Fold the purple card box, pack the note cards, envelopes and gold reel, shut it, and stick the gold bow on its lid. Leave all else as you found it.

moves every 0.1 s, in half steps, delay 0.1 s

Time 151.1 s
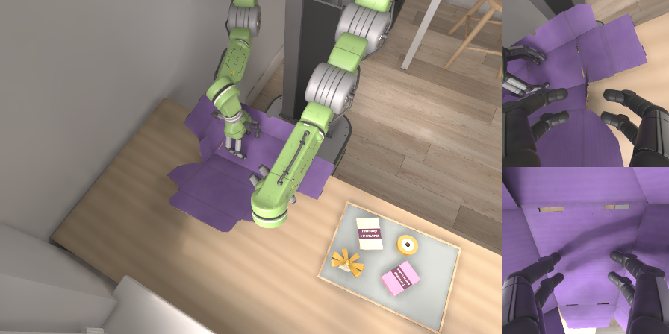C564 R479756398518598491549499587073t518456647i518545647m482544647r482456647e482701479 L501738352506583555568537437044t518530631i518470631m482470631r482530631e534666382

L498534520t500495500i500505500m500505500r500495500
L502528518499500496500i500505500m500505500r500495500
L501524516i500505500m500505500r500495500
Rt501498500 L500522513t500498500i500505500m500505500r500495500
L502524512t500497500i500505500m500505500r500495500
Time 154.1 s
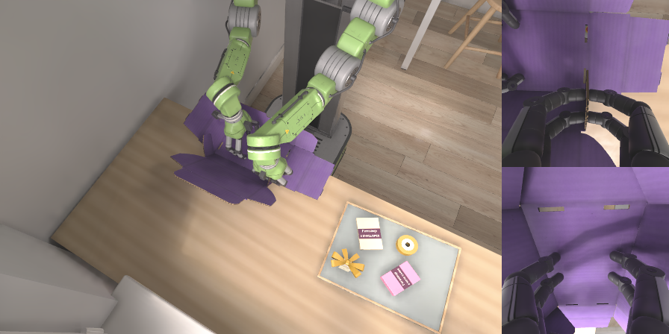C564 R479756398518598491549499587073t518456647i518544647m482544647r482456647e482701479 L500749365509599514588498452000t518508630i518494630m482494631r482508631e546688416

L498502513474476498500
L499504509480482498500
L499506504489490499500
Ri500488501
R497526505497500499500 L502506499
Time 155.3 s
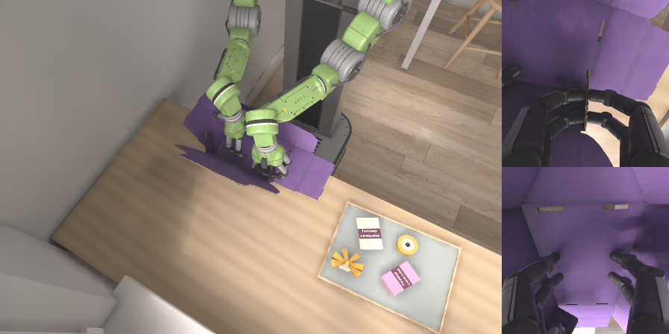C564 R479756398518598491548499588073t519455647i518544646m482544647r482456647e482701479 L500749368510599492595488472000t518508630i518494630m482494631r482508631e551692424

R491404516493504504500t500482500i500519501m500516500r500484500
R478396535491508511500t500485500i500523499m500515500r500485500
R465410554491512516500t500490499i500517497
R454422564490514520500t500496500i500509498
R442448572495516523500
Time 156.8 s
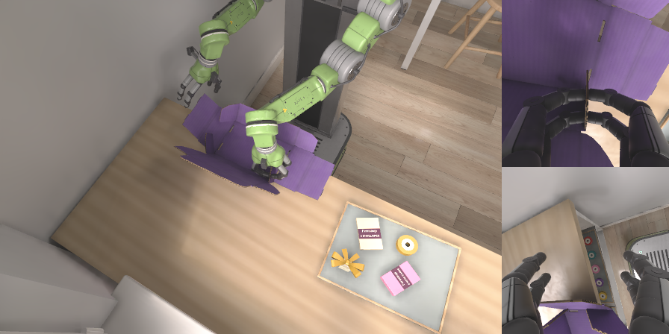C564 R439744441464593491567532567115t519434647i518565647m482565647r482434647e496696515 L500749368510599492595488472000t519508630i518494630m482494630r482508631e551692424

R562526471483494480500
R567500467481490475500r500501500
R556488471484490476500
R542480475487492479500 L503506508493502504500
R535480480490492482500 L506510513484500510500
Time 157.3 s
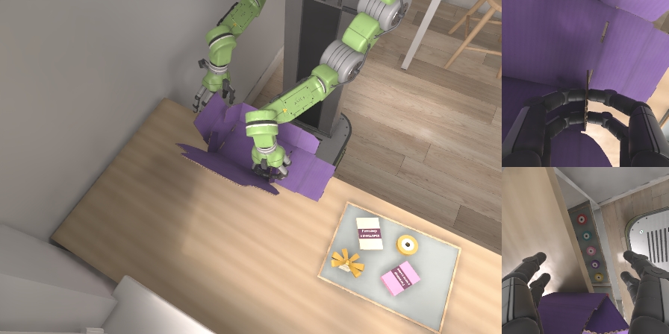C564 R452750434480595476569531566115t519434647i518565647m482565647r482434647e497696519 L500749368510599492595488473000t518508630i518494630m482494630r482508631e551692424

R530484484492494488500 L508512518475500515500
R523488488496498493500 L511514520472500516500
R520492491 L511518520470502516500
R520492489 L511522520468502517500
R518494490r500500499 L511528520468500519500
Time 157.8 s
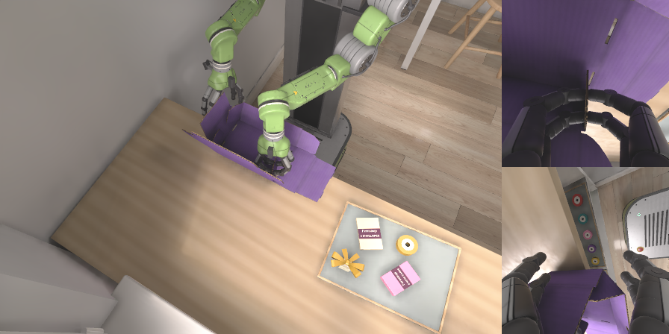C564 R460746430490595470569528566115t519434647i518565647m482565647r482434647e495696519 L501750371498595469597494475000t518508630i518494630m482494630r482509630e563697437

R514494491499498498500 L510532518470500518500
R506494485 L509532514475502515500
R493492479499500498500r500499500 L508530510482502510500t500486489m500522483r500476483
R487490473499500498500 L506528506491502505500
R485490469
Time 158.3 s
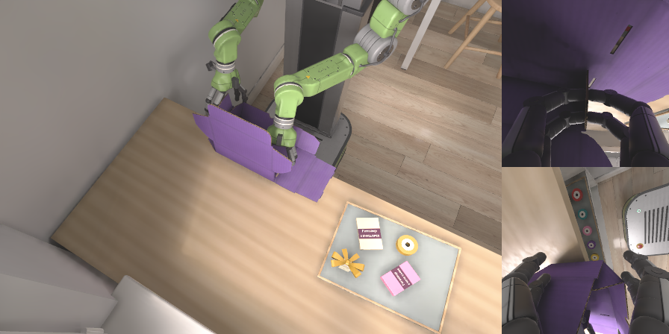C564 R463745427491595469569528567115t519434647i518565647m482566647r482435646e493697517 L503752373484582446597503475000t518508629i518494630m482494630r482509630e579700447

R485488467499498498500
R487488466
R494492468498492501500
R504496475498484501500
R505500484498486501500m500496501
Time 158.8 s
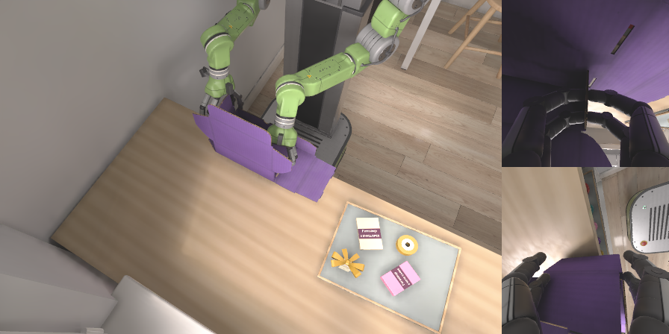C564 R460742418494595468567527569115t519434647i518565647m482569646r482434646e490699508 L503752373482581444597504475000t518509629i518494629m482494630r482509630e580700448

R503500491m500495501 L504526507
hold
Rm500495501r500499501
Rm500494501
R508502493499490496500
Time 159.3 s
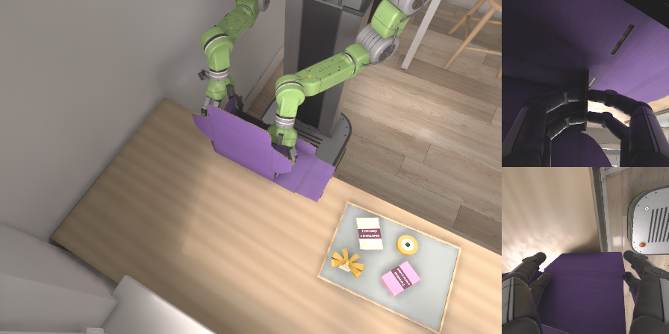C564 R461742416495594467563528572116t519434647i518565647m482568646r482434647e490699507 L503752373482581444597504475000t518509629i518494629m482495630r482509630e580700448

R521506487499476490500
R521514482507474483500m500495501r500501500
R517524482518482479500
R510530486527488480500m500498501r500505501
R506534492533492485500r500507502
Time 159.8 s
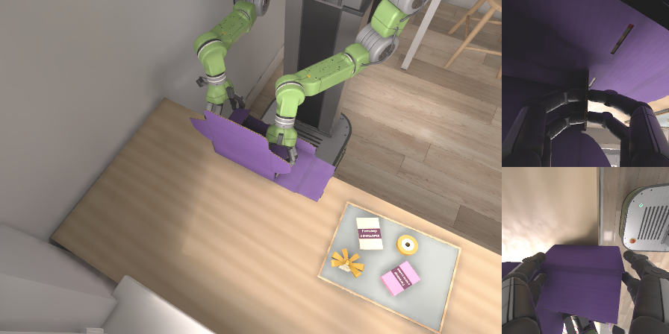C564 R464743414510595471555519582116t519434647i518565647m482564646r482429645e488700500 L503752373482581444597504475000t518509629i518494629m482495630r482509630e579700447

R505536496532496489500m500498501r500511503
R504536499529498492500r500516505 L504528507
R501530504528500503500m500499501r500520506
R499520504527502516500r500518506
R500514506523500524500r500513504
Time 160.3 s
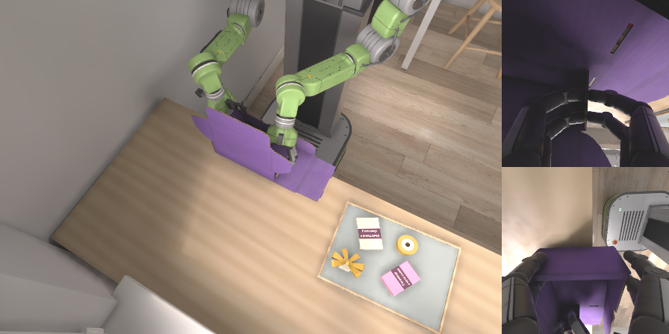C564 R466748413515598491552499586116t519434647i518565647m482564647r482431645e483699489 L503752373482581444597504475000t518509629i518494629m482494630r482509630e580700448

R501510504520500527500m500501499
R499516504518500523500m500502499
R497524505515500520500r500503501
R496522506513500519500r500501500
R491510505510502516500r500498500
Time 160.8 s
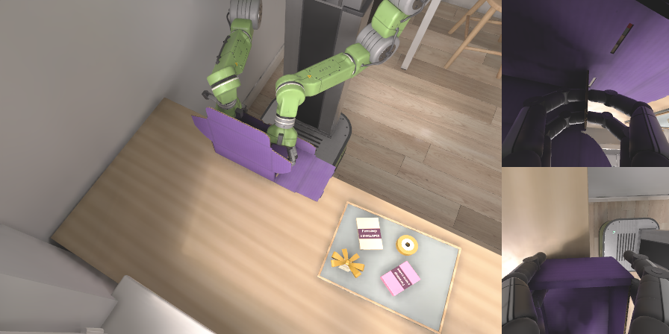C564 R465752414495600507552497586115t519434647i518565647m482565647r482442649e483698484 L503752373482581444597504475000t518509629i518494629m482494630r482509630e580700447

R489502506509502514500r500497499
R490502508508500512500r500495499
R491506505507500508500r500494498
R492512503503502501500r500495498
R494514502r500494499
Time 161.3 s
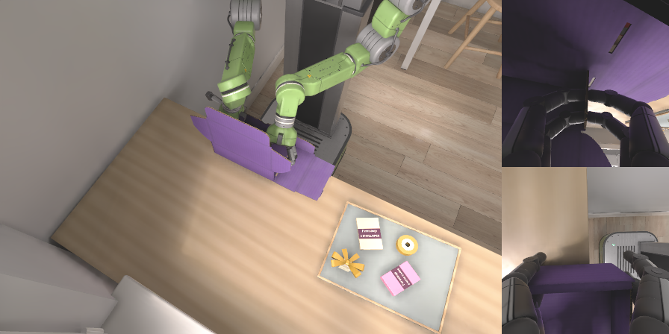C564 R464754415481597515551497586115t519434647i518565647m482565647r482439648e483697482 L502752373482581444597504474000t518509629i518494629m482494630r482508630e580700447

Rr500495499
Rr500495499
Rt499500500
Rr500495499 Lt500487492i500520486m500521484r500478484
R492510503491502505500t499501500 L508524504t500494497i500510495m500510494r500489494
R492518507478502510500t500501500r500494499 L508518504t500501500i500501500m500501500r500499500
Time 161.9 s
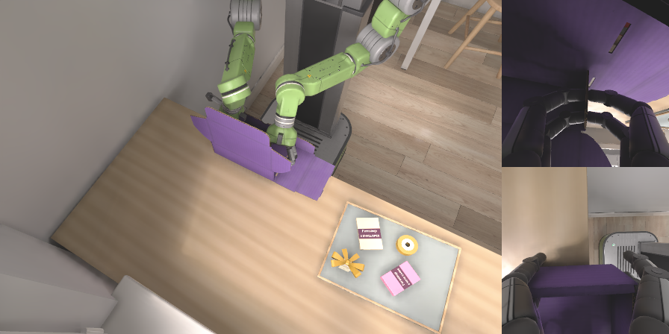C564 R464755415481597514551498586115t518434647i518565647m482566646r482435647e483698482 L502752373482581444597504474000t518509629i518494629m482494630r482508630e580700447

R493520511472502511500 L506514504i500499500m500499500r500501500
R497520509472502511500 L505506503t500502500i500498500m500499500r500502500
R501518508475502513500r500500499 L503500501t500502500i500497500m500499499r500503500
R503518509477502514500r500501500 Lt500503500i500496500m500498499r500505500
R504520507477502512500r500501500 L507480508505508496500t500510501i500488501m500489499r500510500
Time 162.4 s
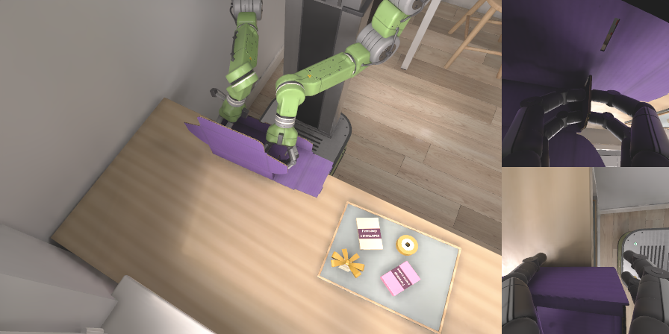C564 R462760417471595491549523584115t518434646i518565647m482566647r482431646e484702498 L503753374483581444597503474004t518512629i518492629m482490631r482510630e580700448

R504520505479500511500r500502500 L514448516512520492500t500518500i500484501m500481498r500514500
R504516505486500509500 L514438523513532489500t501519503i500481501m500480499r500517500
Rr500502501 L508448525510540486500t500515507i500481506m500482506r500518506
R501504502t501501501r500502501 L500462525506544485500t500513514i500485511m500484514r500518513
L496474525504546486500t500511513i500489513m500491513r500511513
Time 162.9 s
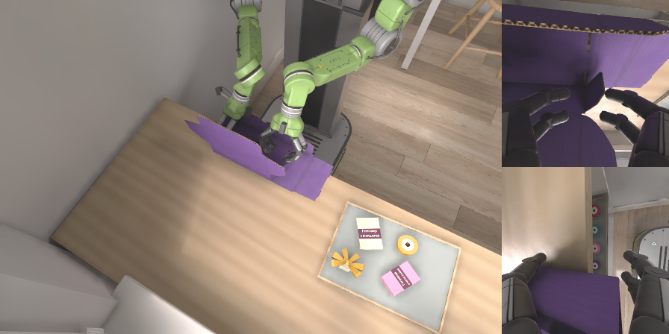C564 R463763417464591479547537580115t518434646i518565647m482566647r482432646e484702507 L506741379478587456587497450052t518536635i518468634m482466634r482532634e582697450

Rr500503501 L494484525501544485500t500506508i500492509m500493509r500508509
L494486525499544485500i500494505e499504498
L491486524498546488500t500501501m500498502r500502502
Rr500503501 L491488524498546488500t501500500
R501504502500502500500t499500500 L491488524500546487500i500500501
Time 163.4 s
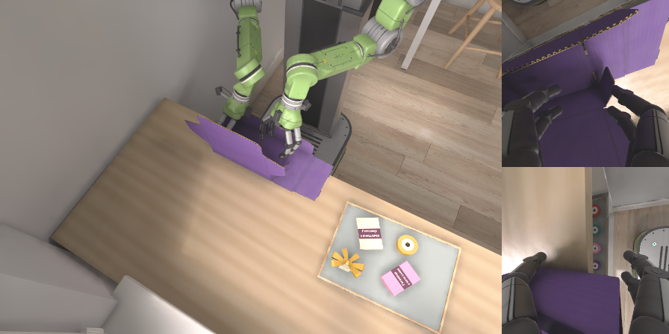C564 R463763417464591479547538580115t519434647i518565647m482566647r482433646e484703507 L504736386473590467557487419072t518544647i518456646m482456646r482544646e582696450

L491486524500544487500t500499500
Rr500504502 L491486524498544488500
Rt500501500 L491488524498546488500
L491488524498544488500
Rr500504501 L491488522497544486500
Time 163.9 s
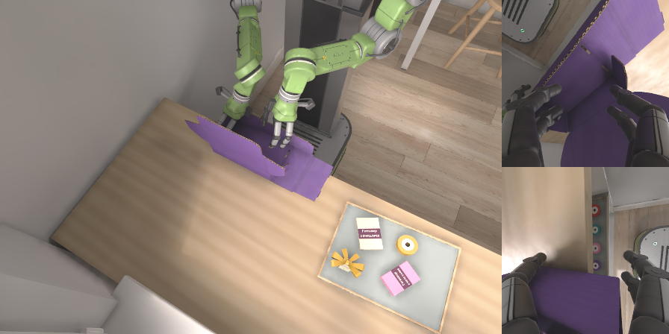C564 R463763417464591478547538579115t518434647i518565647m482566647r482433647e484703508 L502733393472593476520481404072t518544647i518456647m482456646r482544647e581695449

L485490520498546488500
L482492516497546491500
L479496513495544491500
L473500507492544494500
L469502502491546497500
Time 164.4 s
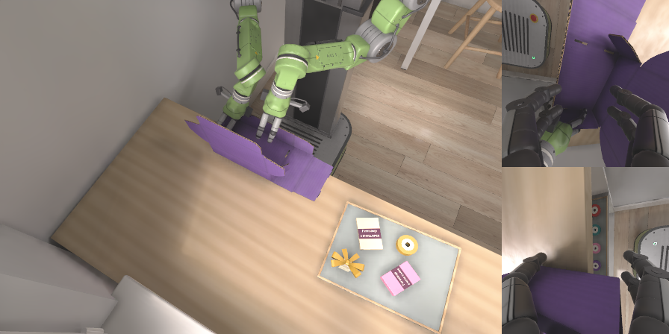C564 R463763417464591478547538579115t518434647i518565647m482566647r482434647e484703508 L497731398473595485472477407072t518544647i518456647m482456646r482544647e576695446

L466504501489546497500
Rr500503500 L466506499489544499500
L465506497489544499500
Rt500500499 L463506498489546499500
L461508498489546499500
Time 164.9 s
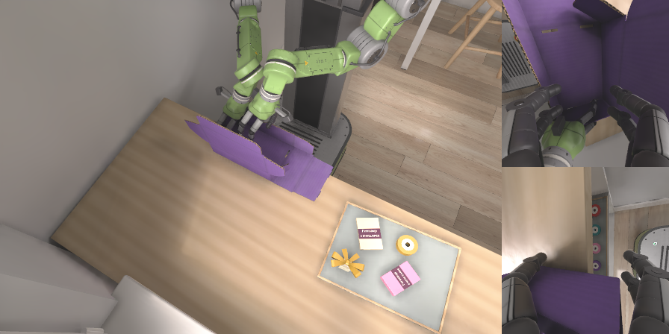C564 R463763417464591478547538579115t518434647i518565647m482566647r482434646e484703508 L488732398470594487438471427072t518544647i518456647m482456646r482544647e570697442

L457512504489544499500
Rt500499500r500504501 L449516511489540499500
L445524518492532501500
L444534523494522502500
Rt500500501 L460534520497512503500
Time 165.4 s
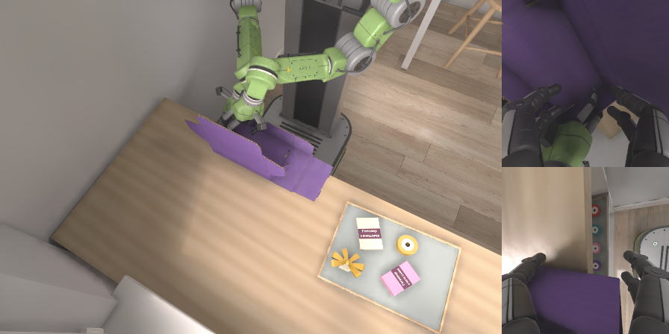C564 R463763417464591478547538579116t518434646i518565647m482566647r482434646e484703508 L475736400467594491415466459072t518544647i518456647m482456646r482544647e562699438

L484528510499504503500
L499524503
L503522501
Rt501501500 L503522501
L503526501
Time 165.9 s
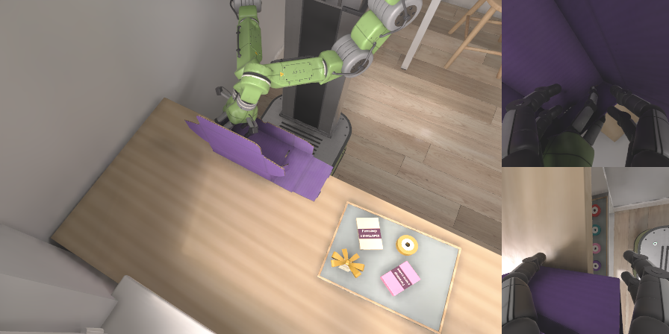C564 R463763417464591478547538579116t518433647i518565647m482566647r482434646e484703508 L469744402464593492414464465072t518544647i518456647m482456646r482544646e560700437

Rt500502500 L503534501
R500502500 L503540501r500499502
Rm500501500r500503501 L503538501
L502536499501500489500r500497504
Rm500500501
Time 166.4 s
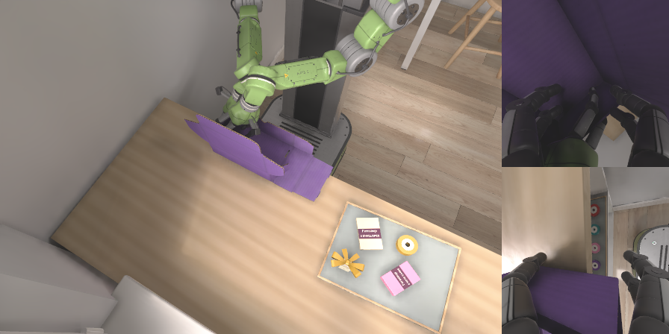C564 R463763417464591478548538579115t519435646i518565647m482566647r482435647e484703507 L469746402460591491415459466072t518544647i518456647m482456646r482547644e563701438

Rt500500501m500499500 Lr500495505
Lr500494505
Lr500493506
Rr500502501 Lr500493505
Lr500493505
